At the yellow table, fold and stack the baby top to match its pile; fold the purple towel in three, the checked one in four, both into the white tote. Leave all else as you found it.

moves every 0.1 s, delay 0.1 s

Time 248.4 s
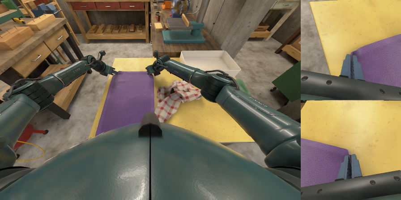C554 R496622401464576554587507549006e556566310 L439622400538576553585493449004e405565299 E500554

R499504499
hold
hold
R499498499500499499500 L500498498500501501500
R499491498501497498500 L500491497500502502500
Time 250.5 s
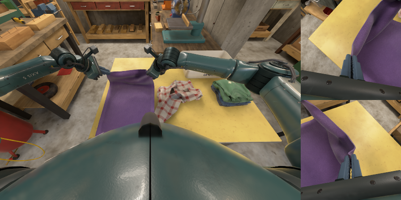C554 R495595366460574554542462583006e587553307 L441595366539574554543538418004e376550274 E500554

R500514472505490493500e508501496 L501513471505510506500
R500517472505489493500 L501517472505510506500
R500518474505489494500 L501519475505510506500
R500520477504490494500 L501520477505509506500
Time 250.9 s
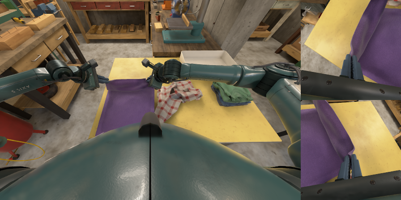C554 R496600354459574554524452584006e591554305 L441600353540574554526548416004e371549265 E500554

R500522479504492495500 L501521478504508505500
R500523480504493495500 L500522480503507504500
R500525482503493495500 L501525482503507504500
R500526484503493496500 L501526484503507504500
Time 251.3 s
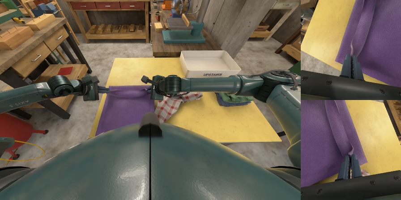C554 R496610344458573553509445583006e593558303 L441610344541573554511555417004e370550260 E500554

R500521488503494497500 L500521488503505504500
R501514493502496498500e500504498 L499515492502503502500
R501508497e499500500 L500508496
R500503499
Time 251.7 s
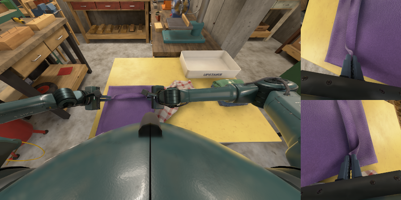C554 R496619339457573553498441581006e593563301 L441620338542573554502559419004e369552258 E500554

hold
hold
L500500500500500501500
hold
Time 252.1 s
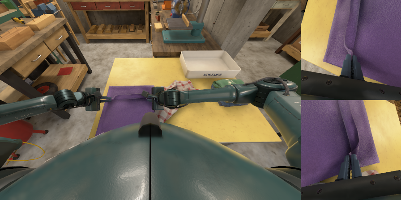C554 R496620339457573553499441581006e593563301 L441620338542573554502559419004e369552258 E500554

hold
R500499500500500500511 L500499501500500500512
R500497500500500500521 L500498500500500500522
R500496499 L500496499
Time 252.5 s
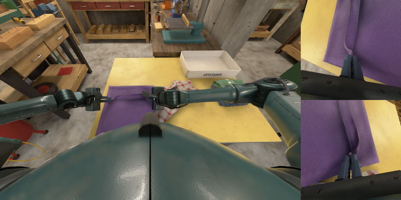C554 R496620339457573553499441581006e593563301 L441620338541573554501559419004e369552258 E500554

R500496497 L500496497500500500513
R500497495498500500500 L500497495498500500500
R500498492495500500500 L500498492495500500500
R501496488492500500500 L498496487492500500500
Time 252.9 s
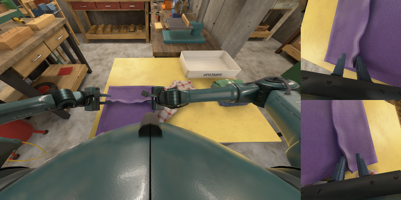C554 R496618337457574551498443582027e593561301 L441618337541575552501557418026e369551257 E500554

R502493484489500499503 L497493484489499500503
R502490482488501498500 L497490483488499501500
R504488483488502497500 L496488483488499503500
R505486488488501496500 L494486488488498504500
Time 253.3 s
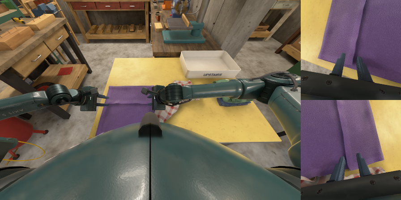C554 R497615331458581540498455589030e594558302 L441615331541581542502545411029e368548256 E500554

R506481495488501496506 L493482495488498504506
R508476507489502496500 L492476508488499503500e503494514
R509473518489502496504 L492474518488499503505e507495524
R508475525488501496500 L493475526489499504500
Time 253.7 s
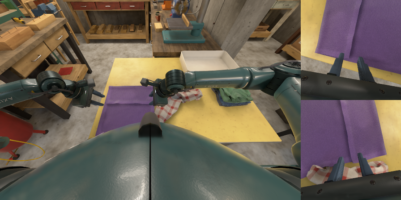C554 R500607329464590526498471596036e594550305 L437607329535589527502529404035e368545258 E500554

R506481528488500496503 L495481529489499504500
R504490530490500497500 L497490531490499503500
R502498530492501497500 L499499531492500503505
R501503532492501497500 L501504532492500503500
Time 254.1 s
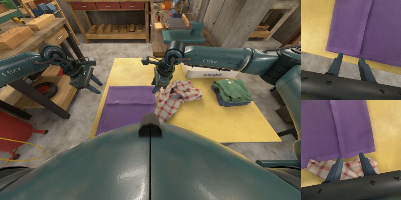C554 R502598342470595510498489599043e587543308 L435599342530595511502511401044e376546276 E500554

R500505533493500497504 L502505533493500503500
R499507527494500498500 L502506527495500503500
R499505518497501498500 L501505518497499502500
R500503509499501499500 L500503509
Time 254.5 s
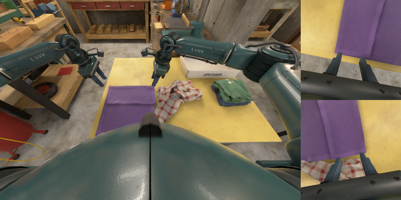C554 R502600355473596500498500600047e578544312 L436600354526596501501501400045e385547288 E500554

R500501503 L500501503
L500500500500500500500
L500500500
hold
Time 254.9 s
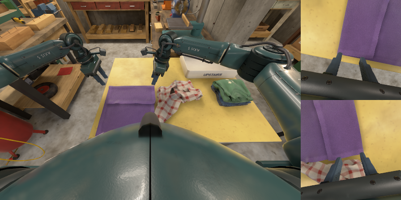C554 R502601356474597499498500600047e577544312 L436601356526597500502500400045e386547289 E500554

R500501501 L500501501
R499505506499500500500 L500505505499500500500
R498511511497500500496 L501511511497500500497
R497519518494500500500 L502519518494500500500
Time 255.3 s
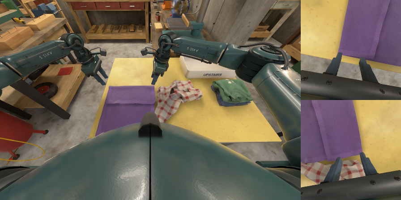C554 R501603359474596498498502600044e574546313 L436603358526596498502498400045e389548291 E500554

R497525521493500501496 L502525521493500499500
R498526516493500501500 L502527516493500499500
R499526509494500500500 L501527509494500500500
R499525503496500500500 L500524504497500500500
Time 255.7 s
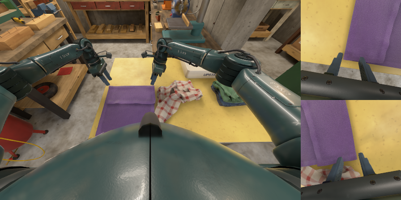C554 R500613365473595488498512599040e564550313 L437613365528595489502488401042e398552298 E500554

R500523501 L500522501
R500518500 L500518500500500500497
R501513500 L500513500
R501508500 L500508500
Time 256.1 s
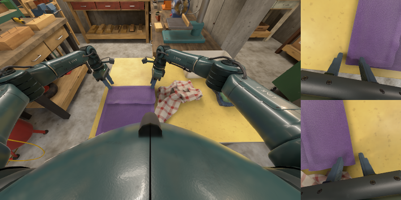C554 R500622366473595486498514599040e557555313 L438622366528595487501486401039e403556301 E500554

R500504500 L500504500
L500501500
hold
hold
R500500499500500500494 L500500499500500500495
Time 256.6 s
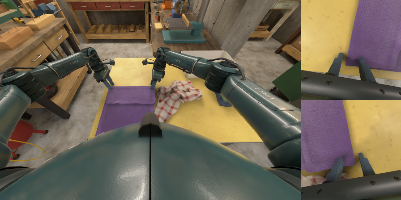C554 R500623366473595486498514599040e557556312 L438623366528595487502486401039e404557301 E500554

R500500498500500500488 L500500497500500500489
R500500497 L500500496
R500501497500500500490 L500501497500500500490
R500501497500500500490 L500501497500500500490
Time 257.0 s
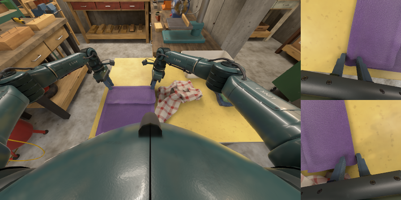C554 R500623365473595486498514599028e558556312 L437623364528595487502486401028e402557300 E500554

R500501496500500500494 L500501497500500500494
R500502496 L500502496
R501502496500500500493 L499502496500500500493
R501502495500500500493 L499502495500500500493
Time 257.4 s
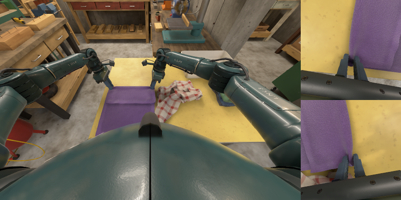C554 R500623364472595486498514599015e560556312 L438623363528595487502486401015e401557299 E500554

R501503495 L500503494
R501504496
hold
hold
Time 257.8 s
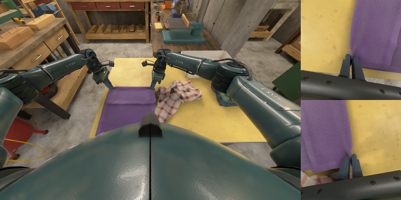C554 R500623362472595487498513599008e562557312 L438623362528595488502487401007e399557298 E500554

hold
R501498499500500500500 L498499498
R501492498501500501500 L498493497501500500500
R501484497503500503500 L499484496503500500500
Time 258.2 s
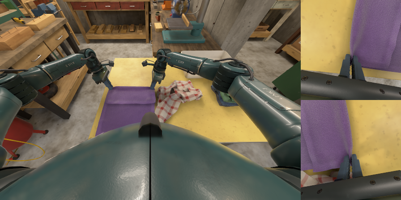C554 R500622361472595487498513599007e563556312 L438622361528595488502487401007e399557298 E500554

R500476495505500504500 L500476494505500499500
R500473492506500505500 L501473491506500498500
R500474489506499505500 L501475489506500498500
R500476485506499505500 L501476486506500498500e479487483
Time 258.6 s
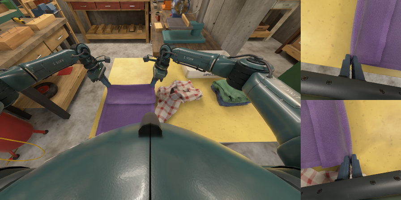C554 R500610358465594495497504600007e576552311 L438611357530595497501496400007e389552291 E500554

R500478483506500506500 L500478483506500498500
R500481481506500506500e527490492 L500481481506500498500
R500485479505499505500e524493491 L501486480506500499500
R500489477505499505500e523497490 L501489477506500499500
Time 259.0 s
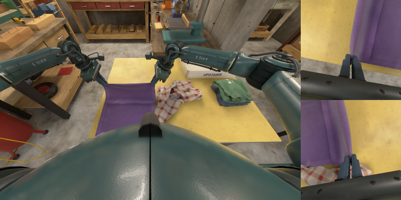C554 R500602349458590503496494600007e588549307 L438603349532595506502505400006e380548282 E500554

R500491475505500505500 L501490475505500498500
R500492474505500505500 L500492474505501498500
R500493473505499505500 L500494473505501499500
R500496473505499504500 L501496473505500499500
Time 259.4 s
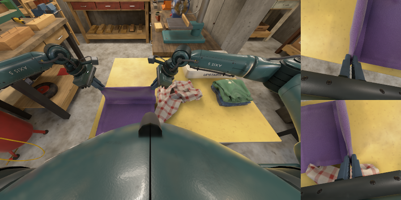C554 R501599340452587510497487599007e595548304 L438599339534593513501513401006e375546273 E500554

R501498473505500504500 L501498473504500498500
R501501473504500504500 L501501473504500498500
R500505474503499503500 L501504474504500499500
R500508474503499503500 L500508475503500499500
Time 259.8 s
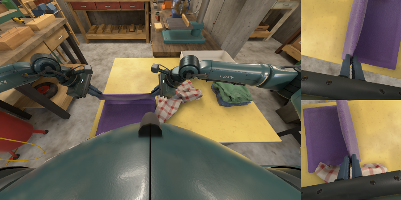C554 R501599328446583516497480598007e603549299 L438599327535591519502520402006e369544262 E500554

R500510474503500503500 L500510474503501499500
R500510474503500503500 L500511474503501499500
R500510475503499503500 L501510475503500499500
R500511475502499502500 L501511475
